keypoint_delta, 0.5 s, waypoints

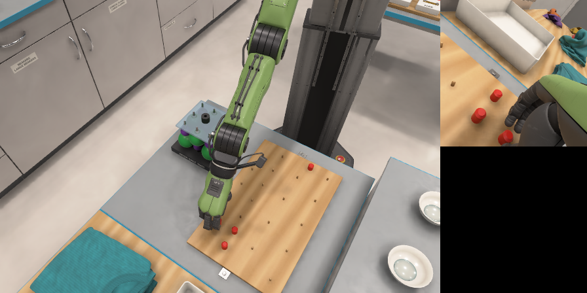R -8 817 407, 0 100 0, -42 0 -91, 22, tips 15 28 124, 23 66 126, 6 65 126, -10 40 66. Base. Camera 843, 0 79 62, 100 0 0

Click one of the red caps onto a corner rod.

R500509500493500484507500515t500509501i500490500m500489500r500500500 B500500500
